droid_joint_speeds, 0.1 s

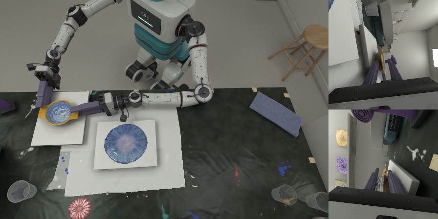R joints 71 23 -69 62 -51 10 29, 770 -8 72, 72 70 -3, -3 -2 -100, 34. L joints 70 48 -78 97 -12 -13 -2, 690 107 69, 82 -57 -3, 2 -2 100, 34. Torso joints 98. Camera 717 562 809, -36 -23 -90, -66 75 7

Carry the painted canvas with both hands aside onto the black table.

[0.00, 0.19, -0.11, 0.25, 0.01, -0.10, 0.10, 0.73, -0.05, 0.12, 0.03, 0.14, -0.01, -0.01, 0.01, 0.73, 0.000]
